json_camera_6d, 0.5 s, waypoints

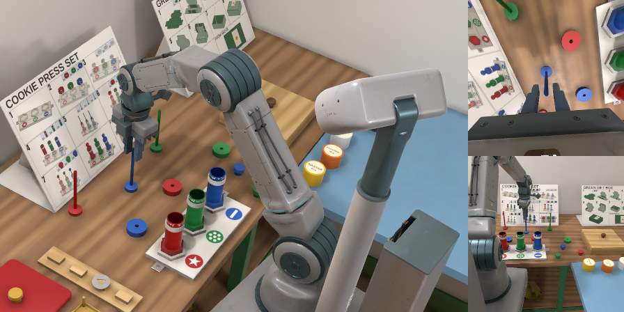R -245 -9 1868, -13 74 66, 74 52 -43, 24. Base. Camera 1367, 13 -75 -65
{"arm": {"position": [-0.245, -0.009, 1.868], "rotation": [0.663, -0.428, 0.614, 0.737, 0.519, -0.433], "gripper": 0.024}, "base": [0.000, 0.000, 0.000]}

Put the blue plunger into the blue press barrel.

{"arm": {"position": [-0.245, -0.006, 1.871], "rotation": [0.664, -0.427, 0.614, 0.736, 0.521, -0.433], "gripper": 0.006}, "base": [0.000, 0.000, 0.000]}
